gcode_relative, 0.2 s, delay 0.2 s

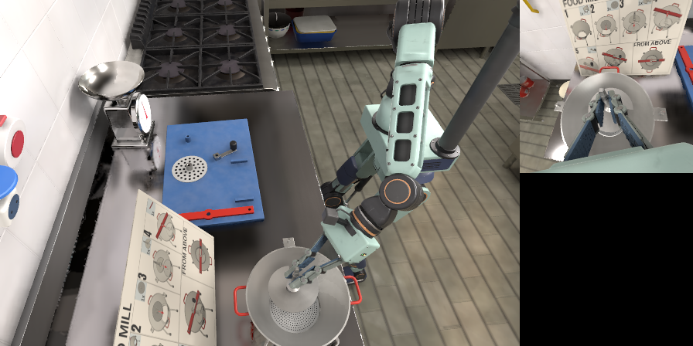R 467 513 198, 67 20 -71, 29 -96 0, 12. Base. Camera 582 785 881, -8 -64 -77, -99 11 1

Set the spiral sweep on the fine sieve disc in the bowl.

G91 G1 X-0.4 Y1.3 Z-9.4 A0.0 B0.0 C0.0 S0.4
